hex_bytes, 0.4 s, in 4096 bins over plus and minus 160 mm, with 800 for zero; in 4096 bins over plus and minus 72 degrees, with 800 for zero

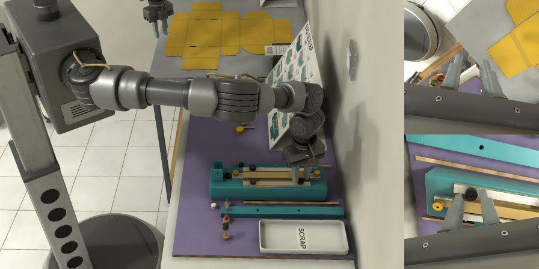R 231 1065 1032, 0 100 0, -94 0 -35, 26. L -220 988 1785, 0 100 0, 82 0 58, 28. Base. Camera 1973, -4 65 76, 100 6 0

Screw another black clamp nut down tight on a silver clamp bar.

8037FB8877FE8006C7C41800800800800800800BE0800800800
